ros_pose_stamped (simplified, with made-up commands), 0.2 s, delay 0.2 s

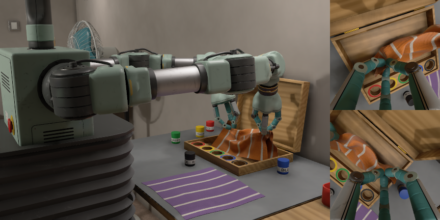R 707 -103 112, 24 25 -94, 21 -96 -20, 3, tips 0 -10 145, 9 3 145, -8 2 144. L 694 56 92, 16 -28 -95, 18 -93 31, 2, tips 0 11 147, 7 -3 146, -9 -3 145. Base. Camera -166 -958 451, 48 85 -22, 87 -50 -1
right_pose: {position: {x: 0.7074, y: -0.1032, z: 0.1119}, orientation: {x: -0.980, y: -0.091, z: -0.134, w: 0.114}}
right_gripper: {position: 0.0027}
right_thumb: {thumb_x: 0.0000, thumb_y: -0.0104, thumb_z: 0.1450}
right_index: {index_x: 0.0087, index_y: 0.0030, index_z: 0.1446}
right_middle: {middle_x: -0.0082, middle_y: 0.0022, middle_z: 0.1444}
left_pose: {position: {x: 0.6943, y: 0.0562, z: 0.0925}, orientation: {x: 0.981, y: 0.103, z: 0.063, w: 0.152}}
left_gripper: {position: 0.0024}
left_thumb: {thumb_x: 0.0000, thumb_y: 0.0105, thumb_z: 0.1467}
left_index: {index_x: 0.0071, index_y: -0.0034, index_z: 0.1457}
left_middle: {middle_x: -0.0087, middle_y: -0.0030, middle_z: 0.1449}
base: {forward: 0.0000, left: 0.0000, turn_left: 0.000}

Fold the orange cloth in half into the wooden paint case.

right_pose: {position: {x: 0.7135, y: -0.0983, z: 0.1620}, orientation: {x: -0.981, y: -0.041, z: -0.156, w: 0.107}}
right_gripper: {position: 0.0000}
right_thumb: {thumb_x: 0.0000, thumb_y: -0.0030, thumb_z: 0.1410}
right_index: {index_x: -0.0038, index_y: -0.0021, index_z: 0.1378}
right_middle: {middle_x: 0.0032, middle_y: -0.0017, middle_z: 0.1380}
left_pose: {position: {x: 0.7079, y: 0.0746, z: 0.1563}, orientation: {x: 0.984, y: 0.024, z: 0.135, w: 0.115}}
left_gripper: {position: 0.0000}
left_thumb: {thumb_x: 0.0000, thumb_y: -0.0009, thumb_z: 0.1406}
left_index: {index_x: -0.0065, index_y: 0.0037, index_z: 0.1371}
left_middle: {middle_x: 0.0043, middle_y: 0.0021, middle_z: 0.1379}
base: {forward: -0.0001, left: 0.0002, turn_left: 0.000}
